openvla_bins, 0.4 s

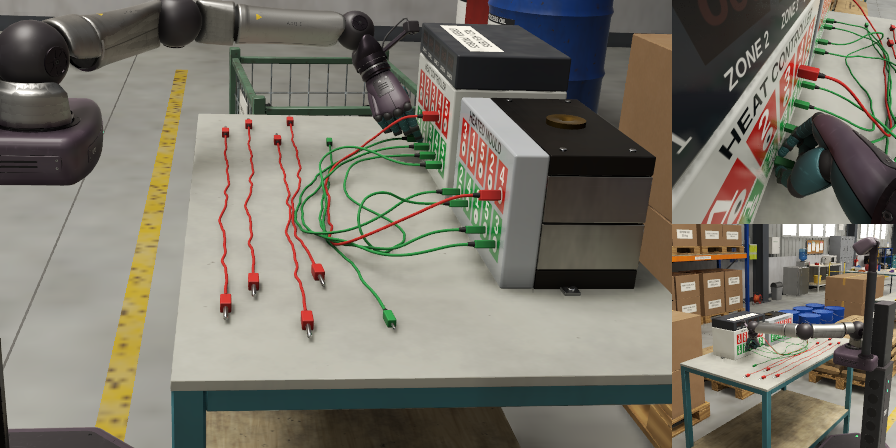R 158 -177 1937, 46 73 51, 12 52 -85, 3, tips 10 35 122, 16 62 125, 7 45 63, -10 43 56, -22 42 51. Base. Camera 574, 5 -93 -36

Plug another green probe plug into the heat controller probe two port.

115 130 126 127 130 129 9 128 128 128 128 127 128 128 128 128 128 128 128 128 128 128 128 128 128
